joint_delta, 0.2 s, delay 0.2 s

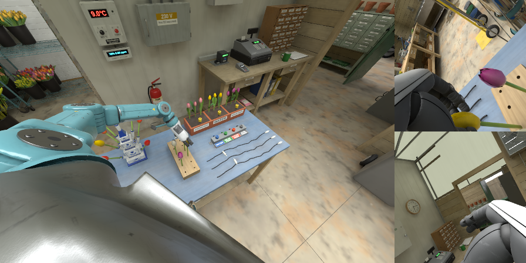R joints 95 50 -38 126 -127 78 -61, 435 -153 854, 57 79 -22, 81 -51 27, 96, tips 15 -12 123, 21 106 124, 4 106 125. L joints 37 62 -60 79 -65 57 64, 409 341 192, 30 -7 -95, 22 98 0, 21, tips 15 -28 124, 22 -64 125, 4 -64 125. Torso joints 523. Base. Head 34 49. Camera 83 44 778, 55 37 -75, 56 -83 0

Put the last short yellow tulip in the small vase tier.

L516527506541499512534485t500497499i500501500m500502500 B500500500
